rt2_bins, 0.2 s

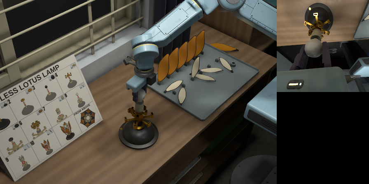R 466 480 220, 0 0 -100, 11 -99 0, 43. Base. Camera -198 1240 1139, 50 -55 -67, -73 -68 2

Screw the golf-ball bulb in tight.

0 122 129 128 128 128 54 136 128 128 128
